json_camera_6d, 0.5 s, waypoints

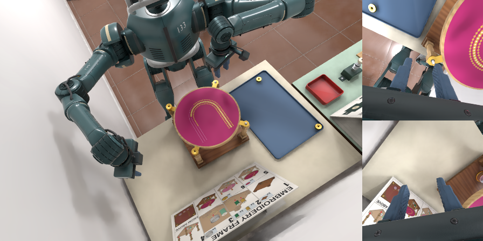R -144 150 744, 19 38 91, 3 -93 38, 48. L 157 -194 854, 18 38 91, -70 69 -15, 37. Base. Camera 982, -18 -38 -91
{"right": {"position": [-0.144, 0.150, 0.744], "rotation": [-0.982, 0.047, 0.184, 0.027, -0.925, 0.378], "gripper": 0.048}, "left": {"position": [0.157, -0.194, 0.854], "rotation": [0.685, 0.613, -0.394, -0.705, 0.694, -0.148], "gripper": 0.037}, "base": [0.000, 0.000, 0.000]}

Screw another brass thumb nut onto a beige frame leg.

{"right": {"position": [-0.144, 0.150, 0.743], "rotation": [-0.983, 0.051, 0.179, 0.021, -0.925, 0.380], "gripper": 0.048}, "left": {"position": [0.252, -0.246, 0.856], "rotation": [0.978, -0.142, -0.152, 0.072, 0.917, -0.393], "gripper": 0.037}, "base": [0.000, 0.000, 0.000]}
